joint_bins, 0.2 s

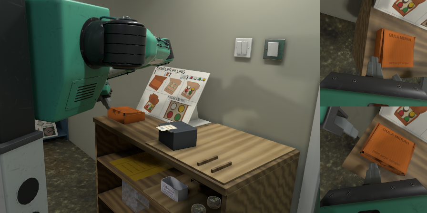R joints 86 -6 -109 86 -126 84 88, 587 135 878, 56 -13 -82, 14 -96 25, 0. L joints 48 34 -41 87 -110 84 7, 678 191 884, 15 -44 -89, -48 -82 32, 0. Torso joints 641. Base. Camera -553 -598 1216, 90 35 -24, 37 -93 3

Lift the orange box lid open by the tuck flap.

124 124 128 126 117 135 158 0 141 116 121 106 138 150 128 0 128 128 128 128
